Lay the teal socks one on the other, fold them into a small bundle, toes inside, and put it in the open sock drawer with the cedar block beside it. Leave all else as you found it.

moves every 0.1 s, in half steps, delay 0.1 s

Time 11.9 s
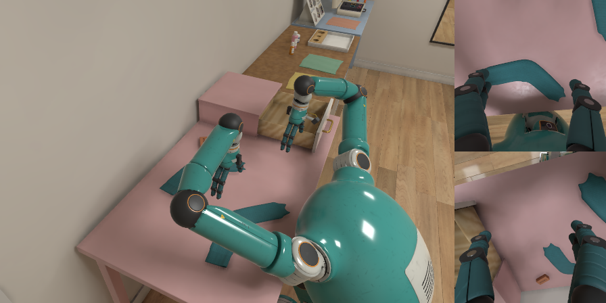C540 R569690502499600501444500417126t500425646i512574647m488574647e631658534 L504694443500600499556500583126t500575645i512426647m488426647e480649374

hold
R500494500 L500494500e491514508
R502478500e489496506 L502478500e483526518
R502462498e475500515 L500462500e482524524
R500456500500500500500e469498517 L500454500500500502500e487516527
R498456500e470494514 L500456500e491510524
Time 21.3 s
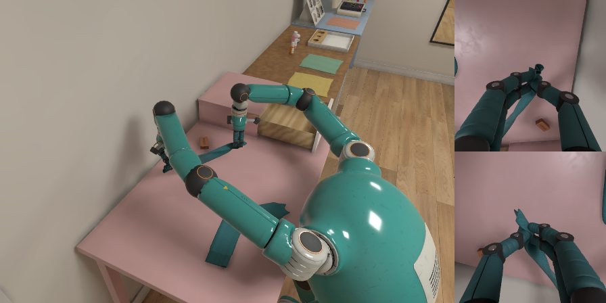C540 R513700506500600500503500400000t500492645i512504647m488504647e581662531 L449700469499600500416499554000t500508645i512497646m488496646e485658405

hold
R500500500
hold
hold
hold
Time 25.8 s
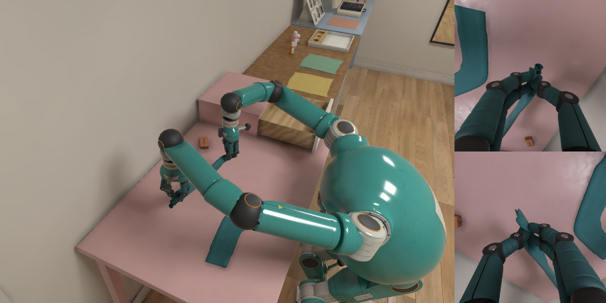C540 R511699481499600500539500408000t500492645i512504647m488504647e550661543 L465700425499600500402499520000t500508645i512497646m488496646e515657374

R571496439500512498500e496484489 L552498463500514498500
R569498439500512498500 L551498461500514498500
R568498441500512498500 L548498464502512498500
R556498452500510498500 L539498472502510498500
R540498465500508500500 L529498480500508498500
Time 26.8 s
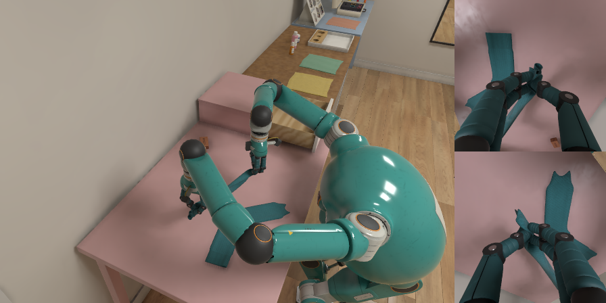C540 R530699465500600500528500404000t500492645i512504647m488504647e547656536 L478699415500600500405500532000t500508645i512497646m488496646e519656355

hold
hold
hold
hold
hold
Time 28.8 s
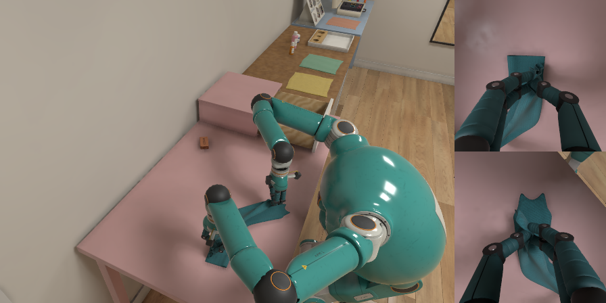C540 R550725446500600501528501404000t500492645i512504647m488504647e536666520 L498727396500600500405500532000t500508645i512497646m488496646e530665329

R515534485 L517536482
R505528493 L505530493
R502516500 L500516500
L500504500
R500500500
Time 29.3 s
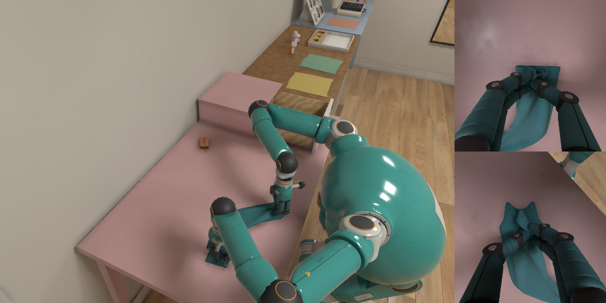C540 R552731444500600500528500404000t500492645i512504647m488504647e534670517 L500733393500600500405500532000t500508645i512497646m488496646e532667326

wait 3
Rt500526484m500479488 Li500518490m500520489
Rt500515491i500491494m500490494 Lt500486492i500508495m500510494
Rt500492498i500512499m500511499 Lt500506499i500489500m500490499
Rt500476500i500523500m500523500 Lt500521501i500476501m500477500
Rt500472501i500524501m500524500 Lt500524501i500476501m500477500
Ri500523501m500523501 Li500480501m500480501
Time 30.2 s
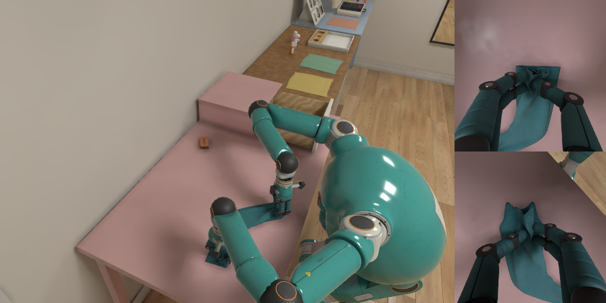C540 R552731444500600500528500404029t500475645i512521646m488521647e534670517 L500733393500600500405500532026t500523645i512480646m488480646e532667326

Rt500491500i500512500m500512500 Lt500508500i500491500m500491500
hold
L500496500m500499500
R500498500 L500480500
R500494500e501490504 L500462498500502500500
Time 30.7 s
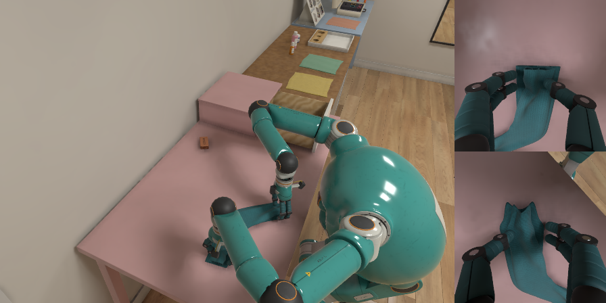C540 R552730444500600500528500404049t500466645i512532646m488533647e534670517 L500730393500600500405500532043t500531645i512471646m488471646e532667326

R500490500e502488500 L494452489500516500500
R500490500e502488500 L490454480500534500500
R500490498e500492502 L489466478500552500500
R500490500 L489482478498566500500
R500486502 L487488476498574500500
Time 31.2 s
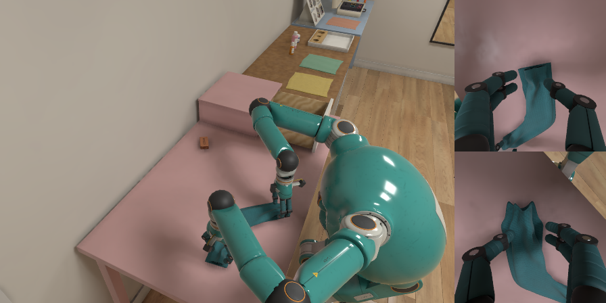C540 R552728444500600500528500404049t500466645i512532646m488533647e535667517 L498721389500600500423500564043t500531645i512471646m488471646e535664324

R498486502 L486490472500574500500
R501490504 L486492470500574500500e514496487
R501490506 L486490470500574500500e514496487
R502492508 L486490470500574502500e511496492
R502494510 L486490470500574502500
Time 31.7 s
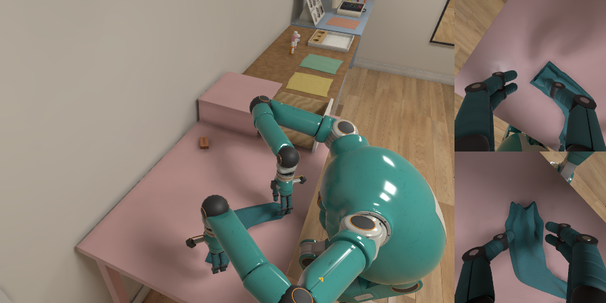C540 R552725446500600500528500404049t500466645i512532646m488533647e536665518 L494718380500600500490500599043t500531645i512471646m488471646e538663321

R502496510 L487492474498566500500
R502498508 L490494480498554500500
R501498506 L493496485500542500500
R501498504 L496496489500530500500
R500500502 L496496493500516500500
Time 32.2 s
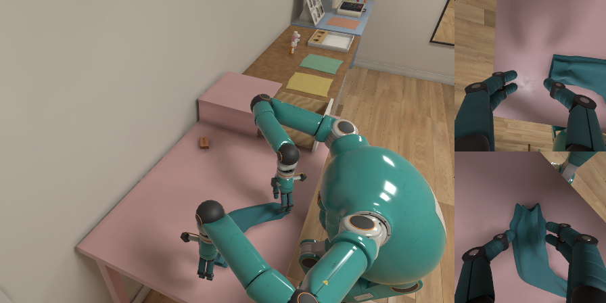C540 R553724447500600500528500404049t500466645i512532646m488533647e536665520 L492717376500600500530500595043t500531645i512471646m488471646e540664319

hold
hold
hold
R500512502
R499536504
R499542504
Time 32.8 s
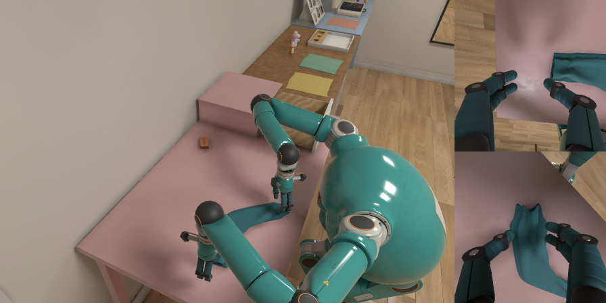C540 R553728448500600500528500404049t500466645i512532646m488533647e536667521 L491716375500600500531500595043t500531645i512471646m488471646e540664319

R498526502
R500510500
R500504500
R500504500
R500506500
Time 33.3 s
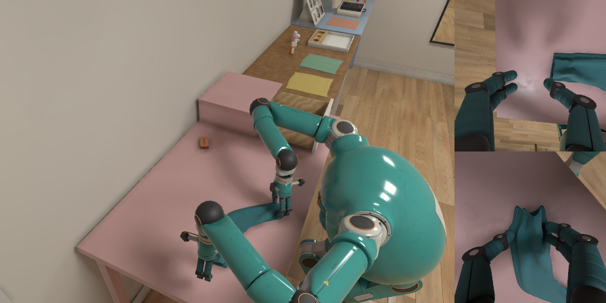C540 R553731448500600500528500404049t500466645i512532646m488533647e536670521 L491716375500600500531500595043t500531645i512471646m488471646e540664319

R500506500
R500504500
R500504500
hold
hold
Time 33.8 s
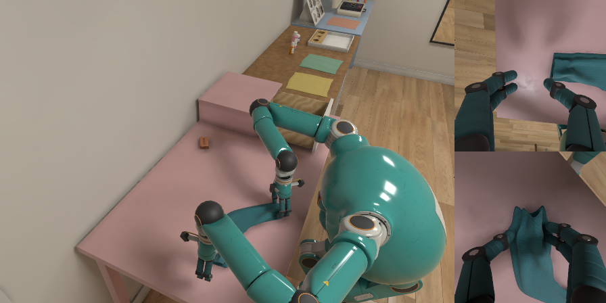C540 R553733448500600500528500404049t500466645i512532646m488533647e536671521 L491716375500600500531500595043t500531645i512471646m488471646e540664319

hold
hold
R500502500
R500504500
R500506500
R500506500
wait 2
Rt500505500i500496500m500496500
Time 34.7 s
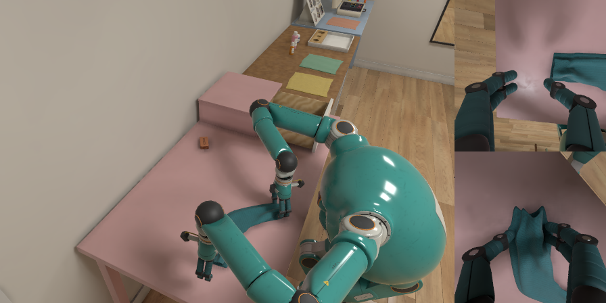C540 R553733448500600500528500404048t500466645i512532646m488532646e536671521 L491716375500600500531500595043t500531645i512471646m488471646e540664319

hold
Ri500496500
Rt500505500i500496500m500496500
Ri500496500
Rt500505500i500496500m500496500
Rt500504500i500496500
Rt500504500i500496500m500496500
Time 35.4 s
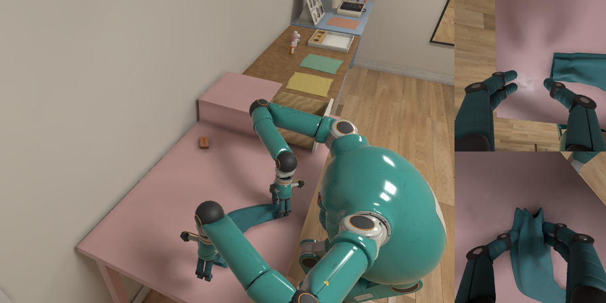C540 R552733448499600500528500404034t500474645i512525646m488527646e536671521 L491716375500600500531500595043t500531645i512471646m488471646e540664319

Rt500504500i500496500
Rt500504500i500496500m500496500
Rt500504501i500496501m500497501
R500506500t500504501i500496501m500497501
Rt500504500i500496500m500497500
Rt500506500i500495500m500496500
R500506502500500498500t500506500i500494500m500495500
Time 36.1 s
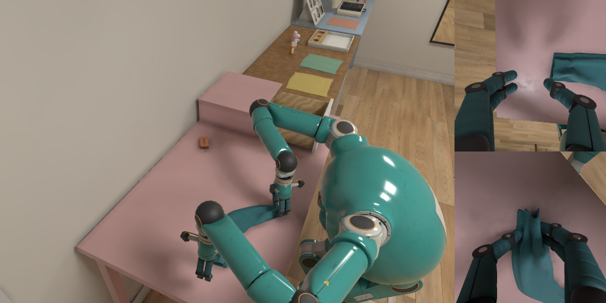C540 R552733448499600500528500404022t500481646i512518647m488522646e536671521 L491716375500600500531500595043t500531645i512471646m488471646e540664319

hold
Rt500505500i500495500m500496500
Rt500505500i500495500m500496500
R502504500t500505500i500495500m500496500
Rt500505500i500495500m500496500
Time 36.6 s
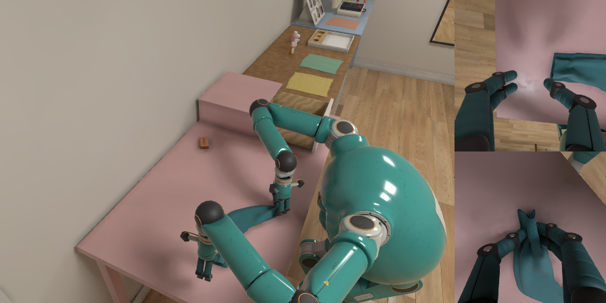C540 R552733448500600500528500404010t500487646i512512647m488517646e536671521 L491716375500600500531500595043t500531645i512471646m488471646e540664319

R500506500t500505500i500494500m500496500
Rt500505500i500494500m500496501
Rt500501499i500494499m500495500
R500506500t500500499i500498499m500495500
R500506502m500493499
R500504502
Rm500494500
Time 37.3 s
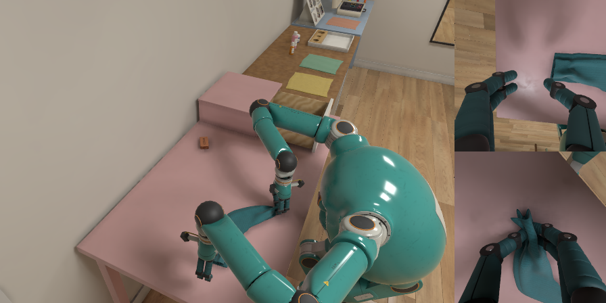C540 R553733448500600500528500404004t500488646i512508647m488510647e536671521 L491716375500600500531500595043t500531645i512471646m488471646e540664319

R500506502t500501500m500494500
Rt500502499i500498499m500498499
Rt500512495i500490496m500492496
Rt500522489i500483492m500484492
R500504502t500528484i500478488m500479489
hold
Ri500479489
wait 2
R494486499
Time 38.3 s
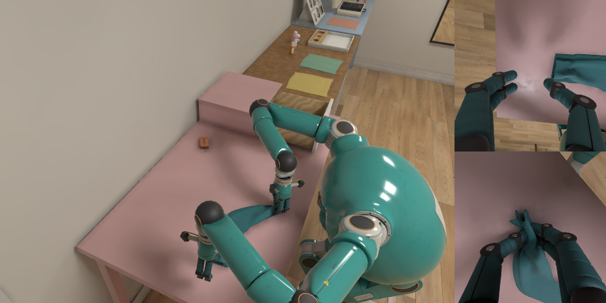C540 R553733448500600500528500404000t500490645i512507646m488508646e536671521 L491716375500600500531500595043t500531645i512471646m488471646e540664319

R485468497
R472448491
R456434486500498500500
R441436481500486500500
R432448477500472500500
